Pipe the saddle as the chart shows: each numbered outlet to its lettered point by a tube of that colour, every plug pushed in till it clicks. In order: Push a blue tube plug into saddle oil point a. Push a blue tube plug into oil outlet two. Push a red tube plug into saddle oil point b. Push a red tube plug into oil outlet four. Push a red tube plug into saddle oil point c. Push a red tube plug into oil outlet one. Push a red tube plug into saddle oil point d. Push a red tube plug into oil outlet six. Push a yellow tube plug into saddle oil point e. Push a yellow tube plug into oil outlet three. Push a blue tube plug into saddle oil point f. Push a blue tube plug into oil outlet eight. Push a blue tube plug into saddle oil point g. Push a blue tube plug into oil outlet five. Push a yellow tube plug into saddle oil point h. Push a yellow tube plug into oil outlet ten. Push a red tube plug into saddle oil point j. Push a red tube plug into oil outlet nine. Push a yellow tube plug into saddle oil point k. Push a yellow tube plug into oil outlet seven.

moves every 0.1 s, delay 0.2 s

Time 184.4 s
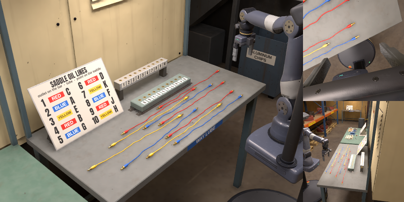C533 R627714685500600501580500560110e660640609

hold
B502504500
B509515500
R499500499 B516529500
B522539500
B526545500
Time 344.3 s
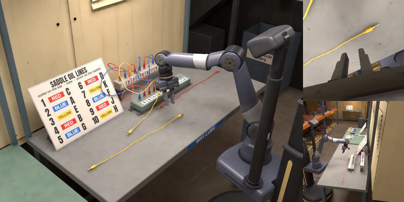C533 R526749623515594470589500546024e593678606

R442509478486531498500
R444512478487532500500
R451516480489532502500
R462520483492531503500
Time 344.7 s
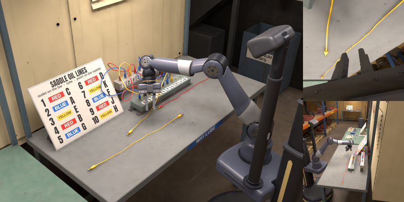C533 R501752613503585447600499504024e577690612

R476519488495523502500
R489516492497513501500
R497511496499505501500
hold
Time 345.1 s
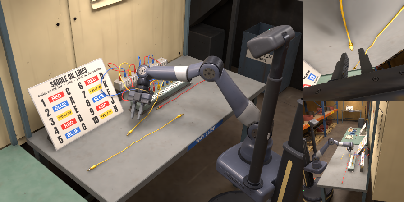C533 R484760606477578441593500463024e574692611

hold
R500500498500501500500
R495507489500505500500
R492514479500508501500
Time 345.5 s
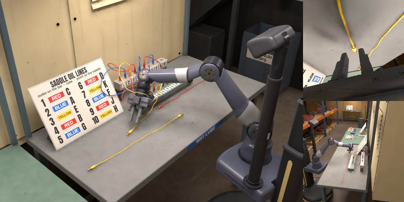C533 R483763605474577442591500459024e574692610

R492515479
R494511486500502500500
R496509492
R499506495
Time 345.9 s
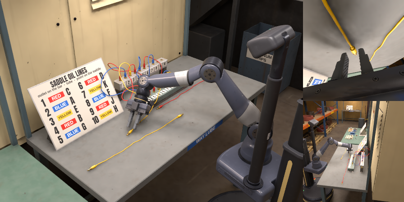C533 R480768598469577444588500452024e574692607

R500504498
R501502500
hold
hold
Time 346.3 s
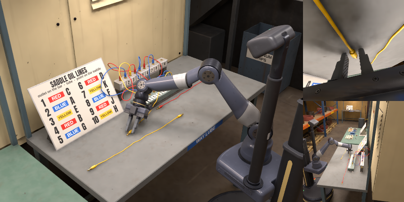C533 R479771595469577444588500452024e572693606

R501501500500500500476
hold
hold
hold
hold
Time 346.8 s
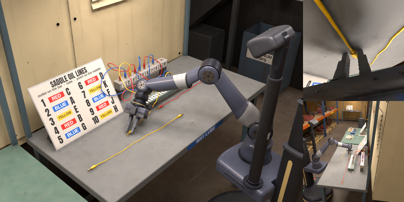C533 R478771596468576444587501452015e572693606

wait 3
R502492499
R503481501501499499500
R506465508505496497500
R511455517510493495500
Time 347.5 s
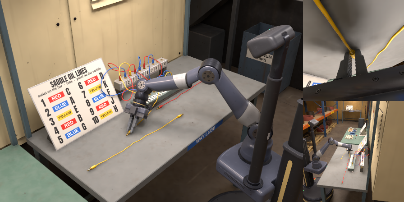C533 R479770595469577444588500452010e572693606

R517454527517489493500
R522458535522486491500
R525463541524485491500
R527467544524484493500
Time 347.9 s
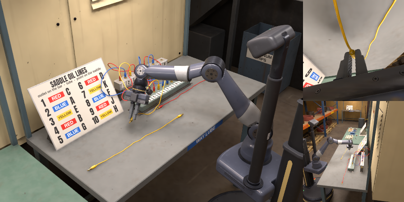C533 R483753603480586454592501461010e575690605

R528470547523483495500
R528472549523483496500
R527476551522482497500
R526478552522482499500
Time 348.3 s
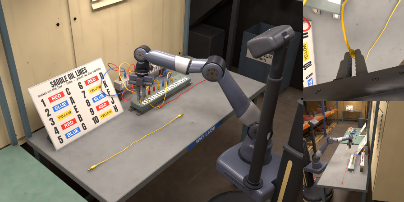C533 R494738622496599484599501484010e577689606

R525481555521482501500
R523483556519481502500
R521485557518481503500
R520487558517481504500
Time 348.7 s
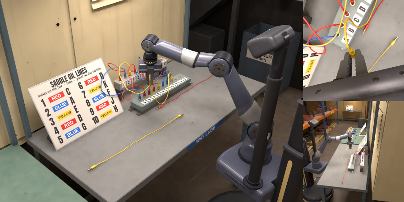C533 R505729645497599516599501510010e585683606

R518489559516480506500
R516491559515480507500
R516493560514479507500
R514495560512479507500
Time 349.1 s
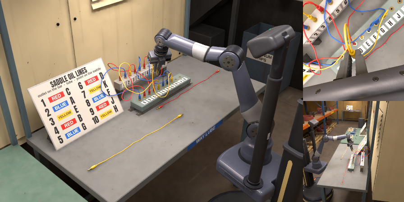C533 R513723670484591537592501538010e596677608

R513496561510479508500
R512498561509479508500
R511500562508478509500
R510503561507478509500
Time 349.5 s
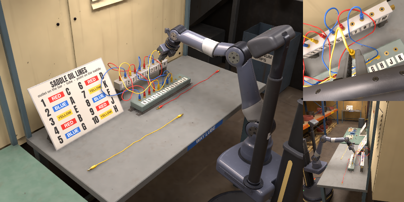C533 R518720697461581544576500566010e604675614

R508508561506478508500
R504513558505477507500
R499520546503478507500
R495524532502480506500
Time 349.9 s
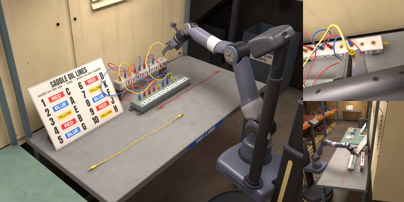C533 R522722724439571535550500587010e605684632

R494520517502486504500
R496514507501493502500
R499505501
R500502499
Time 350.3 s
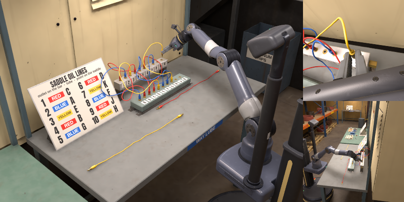C533 R521732739426565517523500597010e602703653

hold
hold
R500505500
R500511500
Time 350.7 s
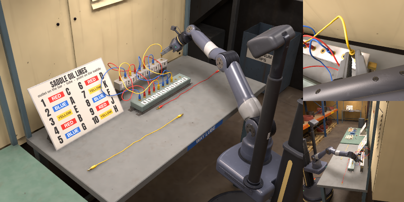C533 R520734740425564516521500598010e601705654

R500512499
R501508499
R501508499
R500512500
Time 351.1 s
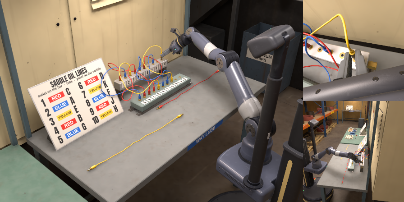C533 R520737740425564516521500598010e601705654

R500516500500500498500
R499519500499500496500
R499524500498500495500
R499528500498500495500
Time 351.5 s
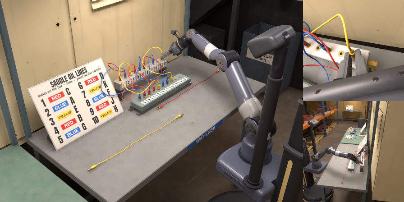C533 R520739739425563517521499598010e601704654

R499528500
R499523500
R499514500497500497500
R500505500498500498500
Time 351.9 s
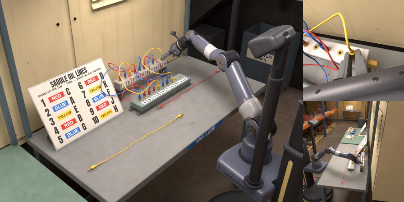C533 R520741739425564518522498598010e601704654

R500500500499500499500
R500497500
hold
hold
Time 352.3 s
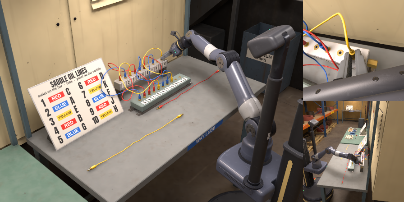C533 R520741739425564517522500598010e601704654

R500497500500500501510
R501497500500500501509
R505491499
R511483497
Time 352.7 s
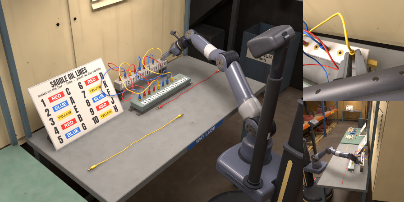C533 R520741740425565516521500598010e601704654

R522470493
R533462489500499499500
R544462483499494493500
R552470479498489485505
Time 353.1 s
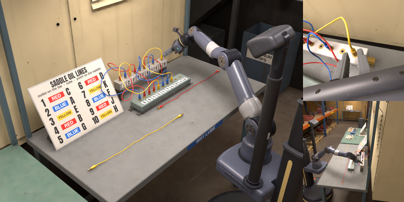C533 R525734738425564516522500598019e604700652

R556480477498486479500
R558488475498484476500
R559495473499482475500
R559501472501482474500
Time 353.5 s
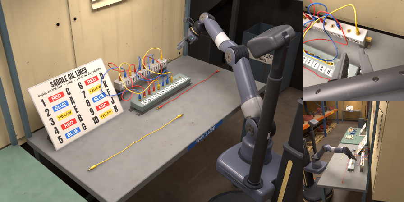C533 R546720730437578506508499600024e611695650

R560505473503482474500
R561508475504482474500
R560514481506482474500
R559520489508482475500
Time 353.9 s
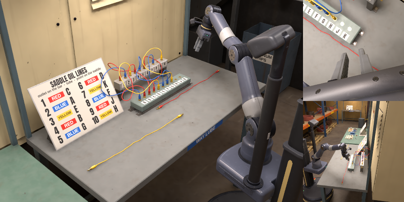C533 R572720719471596495481499598024e615689645

R550529506510482476500
R539536524511482476500
R522540538513482476500
R509540546515482478500
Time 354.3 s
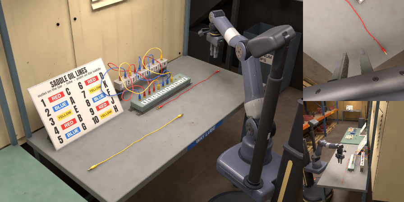C533 R596728716507600504456499590024e619680634

R503542548516482479500
R502543545517482480500
R502541537518483483500
R502535527516485487500
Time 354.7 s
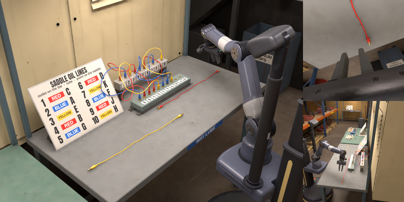C533 R603746734534589529434500576024e614684639

R502526515511490492500
R501518506505495496500
R500508502502498499500
hold
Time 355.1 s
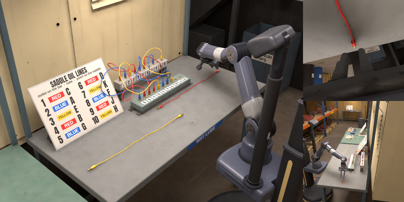C533 R604761747542572555421500561024e611688642

hold
hold
R506507507500505500500
R512515514500510499500
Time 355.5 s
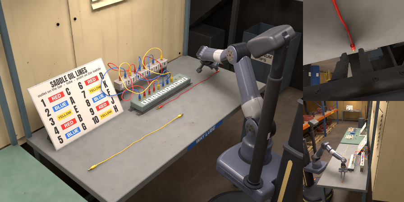C533 R604763747542571557420500559024e610688642

R513516514500508499500
R511511511
R508507507
R504506503
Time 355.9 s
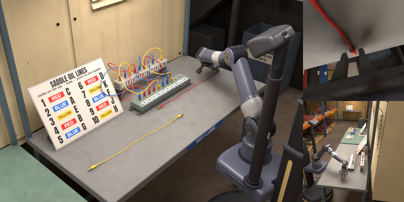C533 R608769753548571552426501567024e609694649

R502504501
R501502499
R501502499
hold
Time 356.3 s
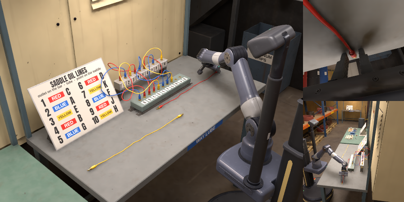C533 R609771754548571552426500567024e610696651

R501502499500500500476
hold
hold
hold
hold
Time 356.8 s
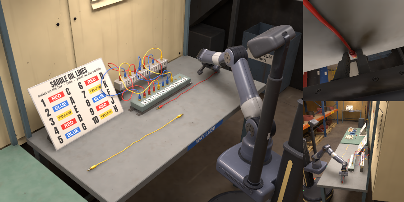C533 R609771754548570553426500567013e610696651

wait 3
R501494499
R499484498499501501500
R492470493495505505500
R484461486491509509500
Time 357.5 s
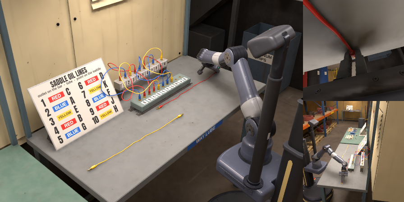C533 R609770754548570553426500567010e610696650

R475462478487514515500
R466468472484519521500
R461474468483520524500
R459478466485521525500
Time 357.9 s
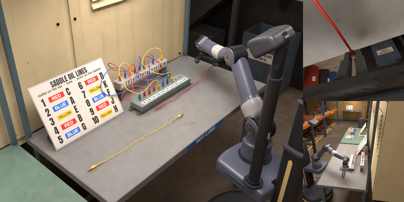C533 R603756748543582537436499577010e609695649

R459482465487521526500
R458484464489521528500
R457486464491521529500
R456488464493521529500
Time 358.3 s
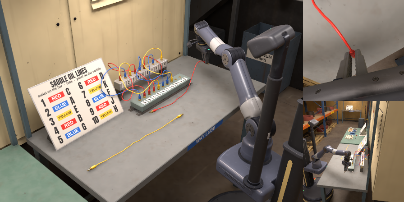C533 R585746734516598507462499593010e608698652

R454490464495522530500
R453492465498522530500
R451498469501522530500
R452505473503521529500
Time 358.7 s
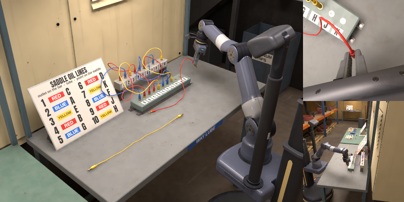C533 R565741719473596499493499600010e613686641

R461515483504518524500
R472522493504514518500
R484522500502509511500
R494516502
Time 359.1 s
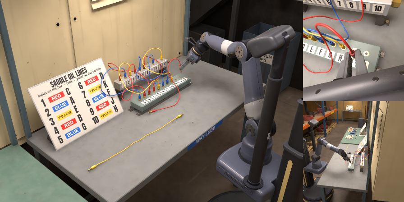C533 R545743708438577515522499598010e616676625

R499508502
hold
hold
hold
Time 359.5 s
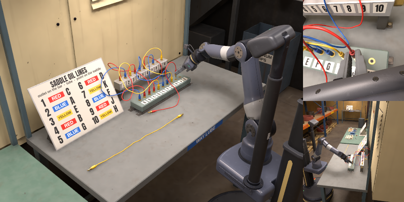C533 R540749708432571521530500596010e615677625

hold
hold
R501506500
R502511500
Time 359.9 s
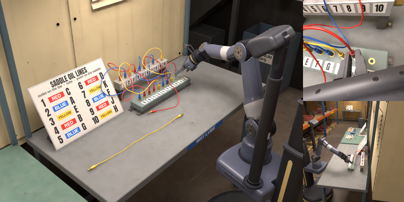C533 R540749708432571521530500596010e615677625

R502511500
R501509499
R501510499
R501512499500500499500
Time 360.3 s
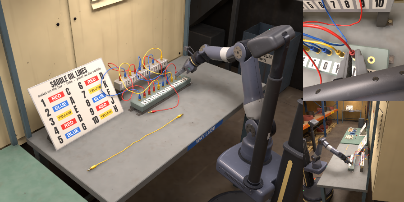C533 R541753708432571521530500596010e615677627

R501516499499500497500
R500519499498500496500
R500524499498500495500
R500528499498499494500
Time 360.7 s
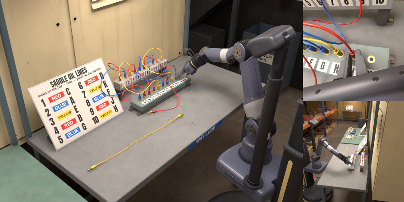C533 R541755708432570522530499595010e614678627

R500528499497499494500
R500522499497500495500
R501513499497500497500
R501504499498500498500
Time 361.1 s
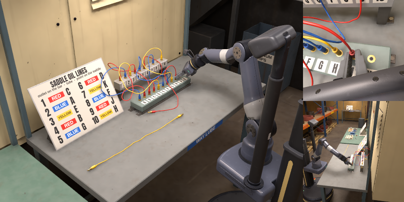C533 R541757708432570522530498595010e614678628

R501499499499500499500
R501496499
hold
hold
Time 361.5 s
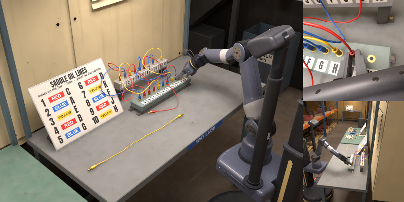C533 R541757708432570522530499595010e614678628

R501497499500500501510
R502497499500500501509
R504497498
R506495498
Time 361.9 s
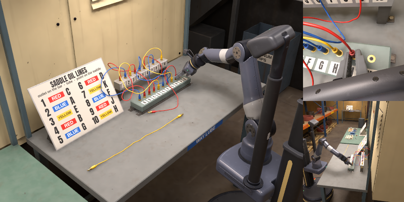C533 R540756708433571522530499595015e614678628

R511491495499501497500
R514487491497502493500
R513485486495504488500
R510486482494507484505
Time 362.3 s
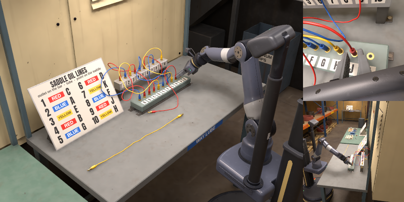C533 R543754707434572521530500595019e616676626

R505489478493509482500
R501492476492510482500
R498495476491511482500
R496497475491513483500
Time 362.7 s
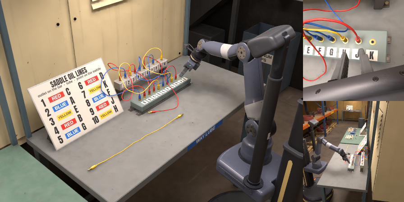C533 R547748700453586520540500592024e616673618

R494499475491514485500
R492500475490515486500
R491501476489516487500
R490502476489517488500
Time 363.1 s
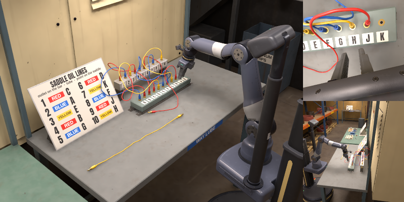C533 R545747689480597514556500583024e610674616

R489502476489518490500
R489502477488519491500
R489502477488520492500
R488503477488521493500
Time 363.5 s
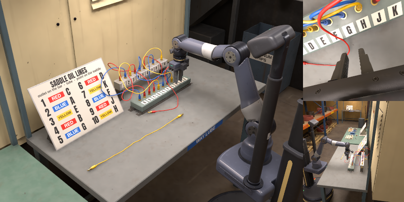C533 R541748678500600501576499565024e601678619

R487503477488522495500
R487504478489524496500
R488504478489525497500
R488504478489526498500
